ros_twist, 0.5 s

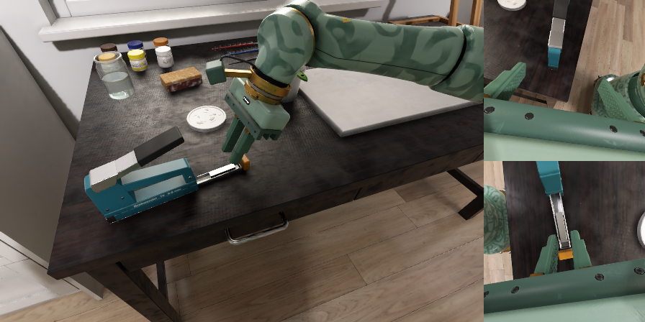R 584 -112 802, 1 43 -90, 98 16 9, 20. L 513 200 907, 11 -76 -64, -99 -11 -4, 110. Camera 277 -26 1107, 66 -22 -72, -32 -95 0

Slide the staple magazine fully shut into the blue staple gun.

right_twist: {linear: {x: 0.015, y: -0.098, z: 0.003}, angular: {x: 0.05, y: -0.32, z: 0.00}}
right_gripper: {position: 0.020}
left_twist: {linear: {x: 0.000, y: 0.000, z: 0.000}, angular: {x: 0.00, y: 0.00, z: 0.00}}
left_gripper: {position: 0.110}
